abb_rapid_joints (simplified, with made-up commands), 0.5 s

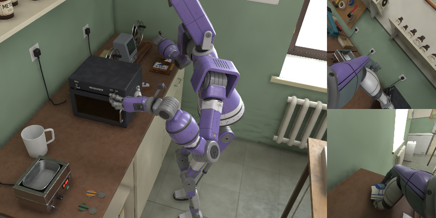R joints 15 36 62 65 -32 -96 136, 30 -757 22, -14 -55 -82, -97 24 0, 30, tips 15 15 124, 15 77 125, 6 44 72, -10 40 63. L joints 31 47 29 125 88 -70 77, 437 256 421, 27 -95 -17, -95 -29 11, 96, tips 15 12 123, 21 -106 124, 4 -106 125, -13 -107 122. Torso joints 495. Base. Camera 470 1321 1205, -14 -76 -63, -99 15 4
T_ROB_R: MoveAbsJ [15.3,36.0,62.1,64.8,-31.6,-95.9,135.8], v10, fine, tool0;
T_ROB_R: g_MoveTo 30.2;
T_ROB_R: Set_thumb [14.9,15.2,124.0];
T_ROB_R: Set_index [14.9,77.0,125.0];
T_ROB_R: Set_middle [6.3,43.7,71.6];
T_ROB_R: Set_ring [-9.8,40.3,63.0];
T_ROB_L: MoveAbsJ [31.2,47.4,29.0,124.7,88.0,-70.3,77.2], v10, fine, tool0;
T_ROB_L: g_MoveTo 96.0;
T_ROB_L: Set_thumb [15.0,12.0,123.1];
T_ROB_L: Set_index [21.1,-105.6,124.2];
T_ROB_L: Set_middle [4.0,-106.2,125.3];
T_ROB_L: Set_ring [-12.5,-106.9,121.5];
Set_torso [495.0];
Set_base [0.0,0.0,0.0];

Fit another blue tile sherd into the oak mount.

T_ROB_R: MoveAbsJ [5.8,30.7,63.6,83.3,-24.5,-94.9,123.5], v150, fine, tool0;
T_ROB_R: g_MoveTo 15.5;
T_ROB_R: Set_thumb [15.9,35.3,121.0];
T_ROB_R: Set_index [17.0,57.6,122.0];
T_ROB_R: Set_middle [6.3,43.8,66.2];
T_ROB_R: Set_ring [-9.8,40.8,58.0];
T_ROB_L: MoveAbsJ [31.5,47.6,29.0,124.7,88.1,-70.3,77.4], v10, fine, tool0;
Set_torso [493.9];
Set_base [-0.2,-0.1,0.0];
